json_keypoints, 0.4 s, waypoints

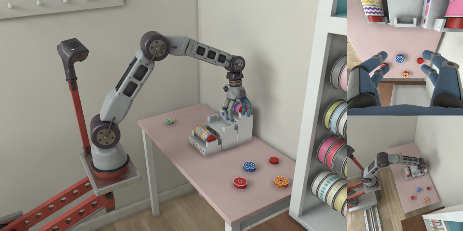R 900 -153 214, 0 -15 -99, 100 4 0, 75, tips 18 -46 147, 18 46 147, -18 46 147, -18 -47 147. Base. Camera 84 -1174 856, 38 81 -44, 89 -45 -6
{"arm": {"points": [899.9, -135.0, 332.4, 852.7, -155.6, 213.9, 948.0, -151.3, 213.7], "thumb": [18.4, -45.8, 146.6], "index": [18.4, 45.6, 146.7], "middle": [-18.4, 46.2, 146.7], "ring": [-18.4, -46.6, 146.8]}, "base": [0.0, 0.0, 0.000]}

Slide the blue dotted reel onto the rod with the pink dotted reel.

{"arm": {"points": [870.6, -238.6, 231.2, 823.8, -260.4, 112.7, 919.4, -254.0, 112.5], "thumb": [18.4, -45.8, 146.4], "index": [18.4, 45.9, 146.7], "middle": [-18.4, 46.5, 146.7], "ring": [-18.4, -46.3, 146.9]}}
